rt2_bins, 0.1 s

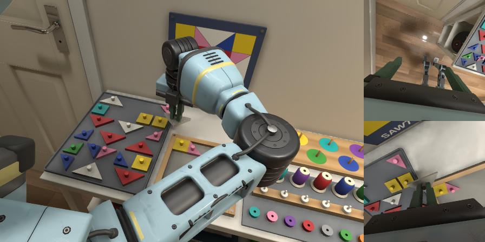R 561 -318 72, 0 1 -100, -27 -96 -1, 10. L 421 222 241, 0 0 -100, 0 -100 0, 110. Camera 29 -382 579, 71 6 -70, 14 -99 6

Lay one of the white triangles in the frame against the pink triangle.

0 118 113 127 128 128 128 255 128 128 128 128 128 128 0
